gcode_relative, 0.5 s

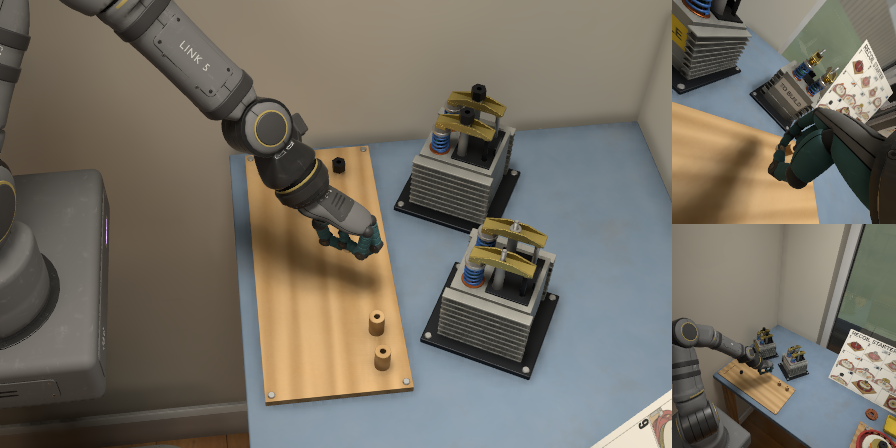R 466 63 69, 0 0 -100, 86 -50 0, 2, tips 15 28 90, 16 48 92, 5 37 55. Base. Camera 355 -720 1071, 8 64 -77, 99 -12 0

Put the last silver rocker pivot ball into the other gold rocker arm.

G91 G1 X82.1 Y-44.7 Z58.5 A0.0 B0.0 C0.0 S0.0
